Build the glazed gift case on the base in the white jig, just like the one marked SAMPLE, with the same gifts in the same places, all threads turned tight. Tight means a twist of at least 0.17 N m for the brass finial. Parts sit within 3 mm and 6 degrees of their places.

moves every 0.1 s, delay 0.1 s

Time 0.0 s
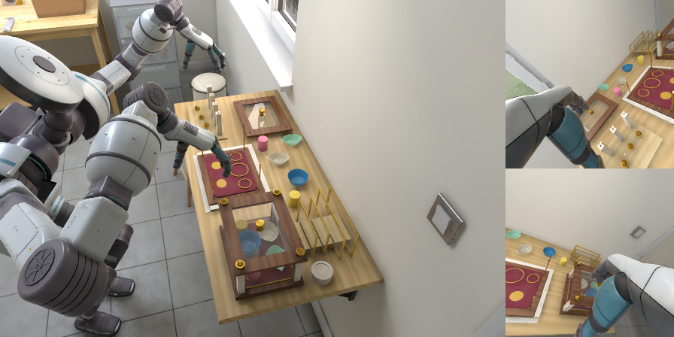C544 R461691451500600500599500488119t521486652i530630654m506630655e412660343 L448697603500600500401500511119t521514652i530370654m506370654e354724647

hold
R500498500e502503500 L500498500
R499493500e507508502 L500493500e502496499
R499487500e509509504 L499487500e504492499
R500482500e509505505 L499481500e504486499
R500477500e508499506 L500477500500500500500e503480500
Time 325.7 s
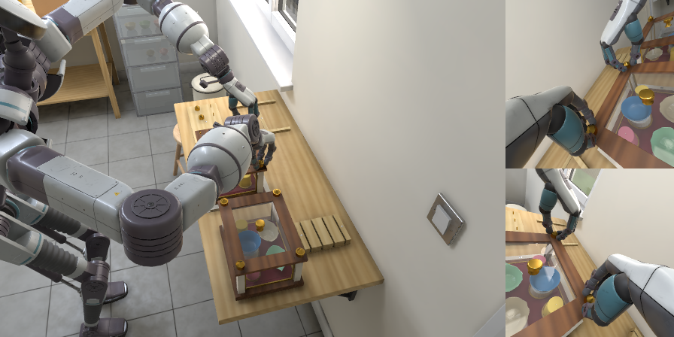C544 R505724492499600500567500574014t522539653i534572654m509575655e449651365 L490724548500600501407500537012t520457652i534422655m508429654e383626625

R500499499500523499500 L499499497499524500500e495526509
R500499499499523499500 L498499496499524500500e495541511
R500499499499524500500 L498499496499526501500e497550509
R500499499499527500500 L498500496499529502500t504488497e503551503
R500499499500529499500 L497500497499531501500
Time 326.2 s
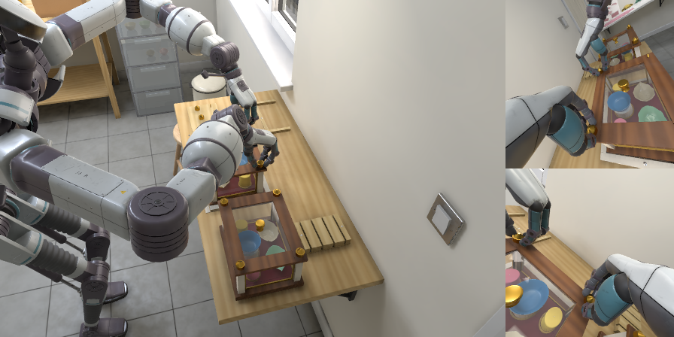C544 R505724492499600501593500538014t522539653i534572655m509575654e451653369 L490724548501600501434500575012t519458652i534422655m508429655e382641628

R500499499500531499500 L497500496499534501500
R500499499499536500500e514503533 L497500496500539502500
R500500499499540500500 L497500496500544502500
R500500499499544500500e515505544 L497500497500547502500e537511471
R500500499499546500500e514505546 L496500497500549502500
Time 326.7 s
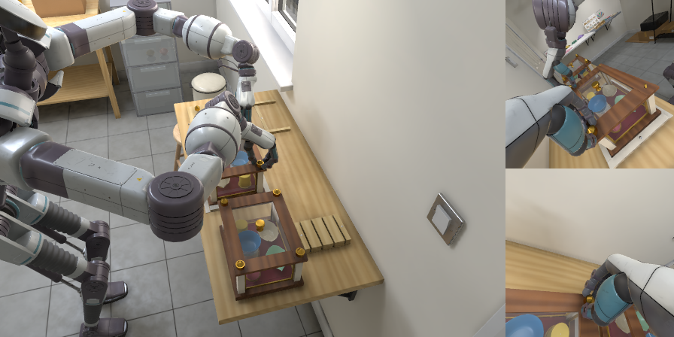C544 R505724491500600502596501473014t522538653i534572654m509574654e457656383 L491724548502600500498500600012t519458653i534423655m508429654e391656622

R499500500498546501500e514492551 L496500497501550502500t505487496
R499499500498544501500e512476549 L496500498501547502500e537498462
R499499500498535500500e508470540 L496500499501538502500e529492469
R498499500498524500500e504475528 L496499500502526502500
R498499499499513501500 L495499500502513501500
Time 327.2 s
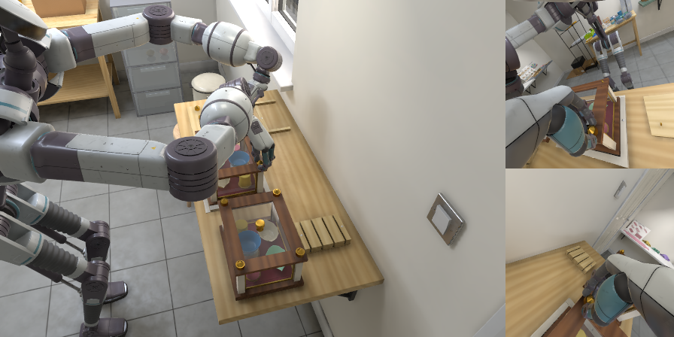C544 R505724492501600501552501415014t521538653i534571654m509574654e464650405 L491724547502600499570500571012t520460653i534424654m508431654e410656605

R499499499499504501500 Lt506485497m500503499
R498499500
hold
Rt500509498i499497499m500496499e500495501 L496500501501499502500t503490497i499505498m500501499
R498499500500496500500t500502500i500499500m500499500e500491501 L496500502500496502500t501498499i500501499
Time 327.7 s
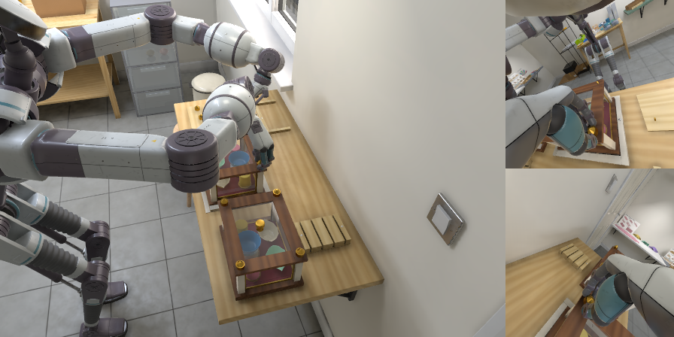C544 R505724492500600500546500411014t522538653i534571654m509574654e464647409 L491724547502600500575499566012t520460654i534424654m508431654e412655602

R498499500500491500500t500499500i500501500m500501500e499484498 L495499502500492501500t500501500i500499500m500499500
R498498499500483501500e497478490 L495498502500484500500
R498497499500474501500t499499500i500501500 L496497502500474501500t501500500i500498500m500499500
R498498500500464500500i500501500m500502500 L497498502500462501500t502500499i500498500m500499499
R498500500500456500500t500497500i500504500m500504500 L497499502499453500500t502502499i500496500m500497499e463498537
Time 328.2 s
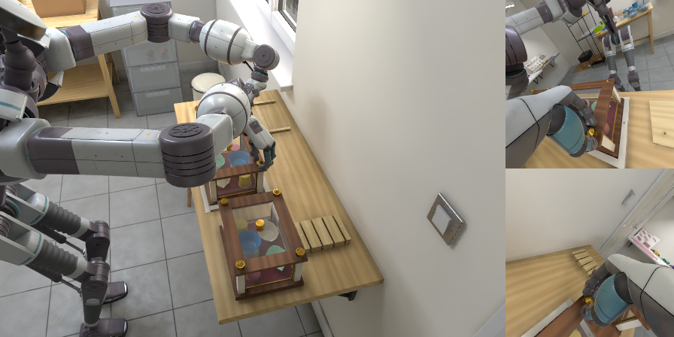C544 R505723491500600500570500429018t522536654i534573655m509575654e463639405 L490723547500600501551499586018t519464654i534423654m508428655e408655607

R498499500500453500500 L498499502499450500500t502503499i500496500m500493499
R498499500501453501500t499497499 L498498501499451500500t502502500i500497501m501492500e459489534
R498501500501456501500t500500499 L499499500498454499500t501500500i500500501m501494499
R499501499501459500500t500502500 L499499500498456499500e468482523
R499500500502464500500i500502500 L499500500498462499500m501500500
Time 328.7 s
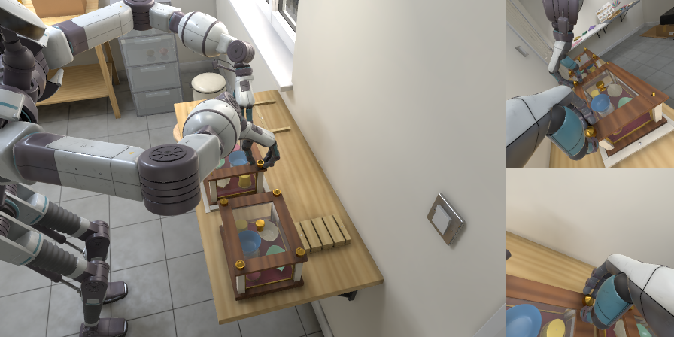C544 R505723491500600498600500502024t522533653i534577655m509579654e457637384 L490723548499600502467498594027t521466653i534419655m509418654e389651624

R500500500502469501500i500503500m500501500 L499499500499468499500m500502501
R499500500501471501500 L499499500499470499500e488477506
R500500500501472500500 L499499500499471499500t500499500
R500500500502473500500t500501500e492496485 L499500499499472499500
R500500500501474501500 L499500499500473500500e497495501
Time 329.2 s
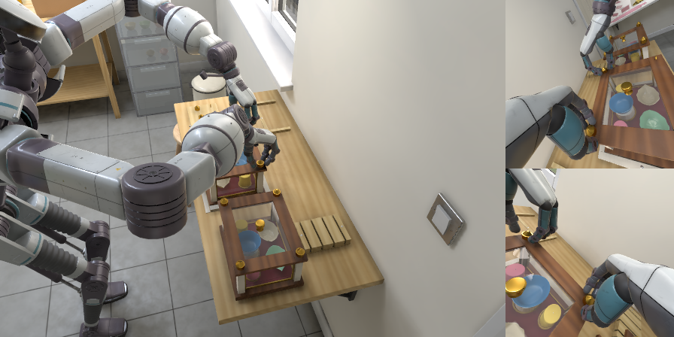C544 R505724491500600499584500554024t522535653i534580655m509580654e452638371 L489723548500600500420500560025t521465653i534420655m509419655e381639629

R499499500501474501500 L499500499500473500500e497510503
R500500500501474501500 L499502500500472500500m500501499
R501499500501474500500 L501500500500472500500
R501499500501473500500 L501499499500471500500m500502499
R500500500501472501500e501527496 L500500499501470500500m500501500
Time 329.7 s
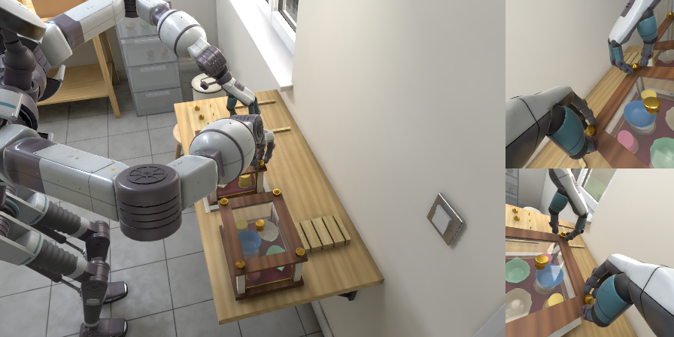C544 R505723491501600499549501587024t522536653i534580655m509580654e450636368 L489723548500600499401500514025t521464653i534419655m509420654e381640629

R500500501501471501500e503541499 L500500499501469500500
R501502500501469501500 L501500499501467500500
R501500501501467501500 L501500499501465500500e525498482
R500500501501463501500e509534519 L500501499501461500500
R500500502500459500500 L500500500501457500500m500499500
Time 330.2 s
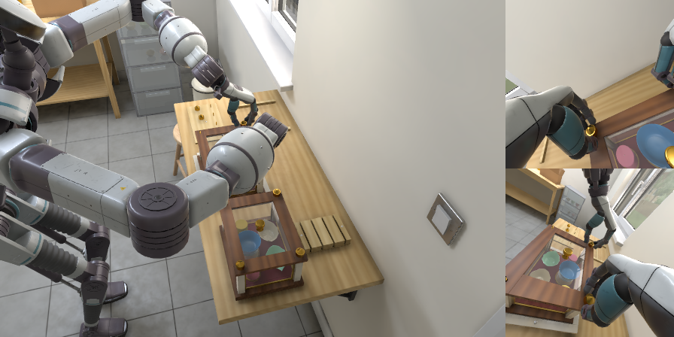C544 R504723491500600500494500600024t522536653i534580655m509580654e452651370 L490723547501600498411500455024t521464653i534419655m509420654e389642623

R500503500500456501500 L500502499501453501500e539505467
R502498502500454500500 L502499498501451501500
R501500502500453501500e516505550 L500501498502450502500e538505461
R500500502499454501500 L500502498502451502500e537489457
R500499502499461500500e512494544 L501500499502459501500e529474462
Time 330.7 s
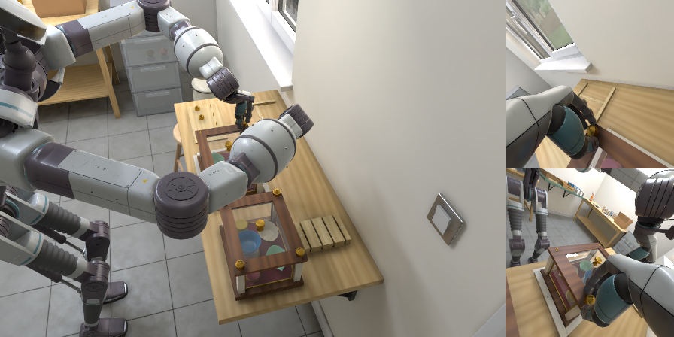C544 R505723491500600502422499563024t522536653i534580655m509580654e459662388 L489723547502600498477498403025t521464653i534419655m509419654e407645608

R500502501499471500500e508493533 L500500499501470501500e520474470
R500501501499484500500 L499500500501484501500
L499499500501494501500
hold
hold
